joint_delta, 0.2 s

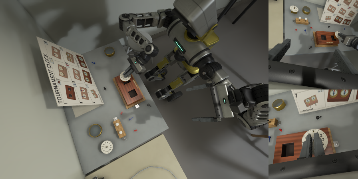R joints 95 16 -79 112 -132 100 86, 483 6 922, 76 2 -64, 4 -100 1, 7. L joints 16 91 45 116 -64 92 27, 328 332 1105, 69 -36 -63, -31 -93 20, 110. Torso joints 227. Base. Camera 595 317 1578, -17 -29 -94, -89 45 2

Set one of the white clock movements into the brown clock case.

R491501495505489494510493 B500500500
